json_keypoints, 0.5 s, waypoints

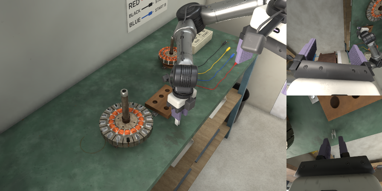R 470 -265 68, 0 -1 -100, -99 -17 0, 26. L 531 11 470, 0 0 -100, 0 -100 0, 94. Base. Camera 912 208 746, -38 -63 -68, -85 52 0
{"right": {"points": [470.2, -263.9, 188.3, 492.3, -260.6, 68.2, 447.3, -268.5, 68.4]}, "left": {"points": [530.7, 10.9, 589.7, 530.7, -46.2, 469.7, 530.7, 67.8, 469.6]}, "base": [0.0, 0.0, 0.000]}

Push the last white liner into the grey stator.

{"right": {"points": [470.0, -264.1, 176.1, 492.6, -260.2, 56.1, 447.6, -268.1, 56.1]}, "left": {"points": [530.8, 10.8, 589.5, 530.8, -46.2, 469.5, 530.8, 67.8, 469.5]}, "base": [0.1, -0.2, 0.000]}
